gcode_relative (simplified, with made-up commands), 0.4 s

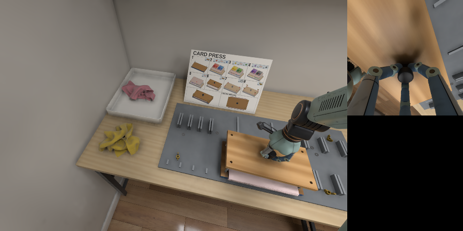R 396 -83 136, 0 -1 -100, 49 -87 1, 15, tips 0 -15 145, 13 8 146, -14 8 146. Base. Camera 45 227 738, 60 14 -79, 23 -97 0

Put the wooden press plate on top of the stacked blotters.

G91 G1 X-1.9 Y0.7 Z-10.9 A-1.7 B-1.8 C0.4 S18.7
